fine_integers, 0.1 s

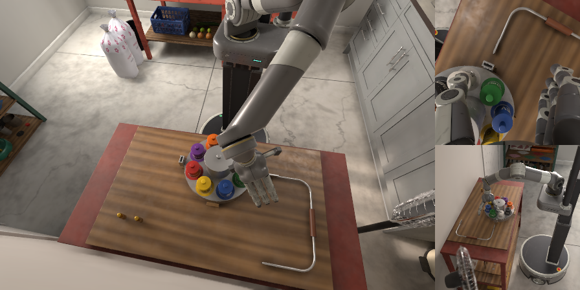R 583 203 150, -12 33 -94, 88 48 5, 152, tips 0 -91 177, 30 91 178, 0 90 178, -30 89 181. Base. Camera 872 148 834, -48 -16 -87, -29 96 -2
58322,20319,15003,-14431,-24576,-3241,15230,0,-9059,17671,3034,9108,17772,0,8997,17845,-3034,8924,18058,0,0,0

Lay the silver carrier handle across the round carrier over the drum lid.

58544,21088,14784,-13928,-24940,-3021,14290,0,-8210,17570,3034,8010,17821,0,7990,17797,-3034,8029,17805,7,0,-3
